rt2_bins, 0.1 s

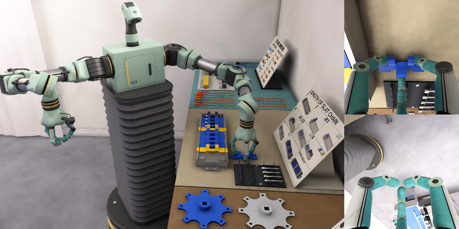R 387 -464 213, 0 0 -100, 6 -100 0, 12, tips 0 -14 132, 12 7 132, -12 7 133. L 594 277 14, 0 1 -100, 7 100 1, 56, tips 0 38 146, 32 -20 146, -28 -16 145. Base. Camera 1445 -520 807, -79 41 -45, 47 88 -4

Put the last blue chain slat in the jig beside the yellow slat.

0 128 128 128 128 128 128 233 128 128 128 128 128 128 128 128 128 128 128 140 128 128 128 181 128 128 128 128 128 128 128 128 128 128 128 128
